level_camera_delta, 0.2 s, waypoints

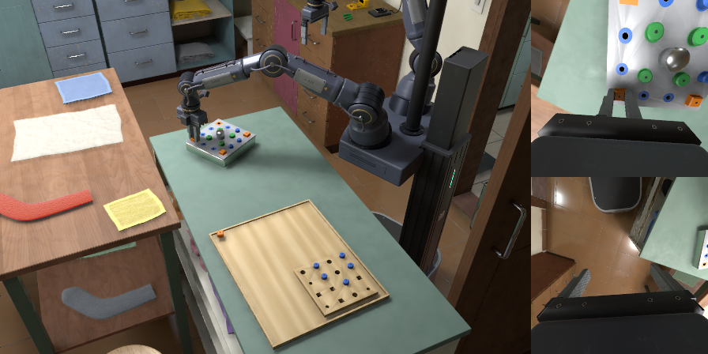R 186 849 1892, 0 100 0, -67 0 -74, 110. L -272 1101 1572, 0 100 0, 80 0 -60, 19. Base. Camera 1157, 0 64 77, 100 1 0

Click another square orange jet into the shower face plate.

R500500500500500500500 L499499500500500500511 B500500500
